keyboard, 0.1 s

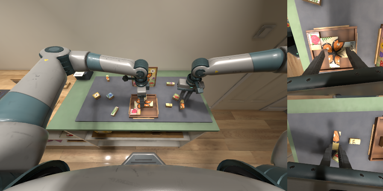R 259 530 370, 0 100 0, -98 0 18, 20. L -14 538 374, 0 100 0, -6 0 100, 77. Base. Head 0 52. Camera 608, 0 79 61, 100 0 0

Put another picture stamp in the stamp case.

R> a10 r2 w2 e5 x20 L> a26 r1 w10 q2 z8
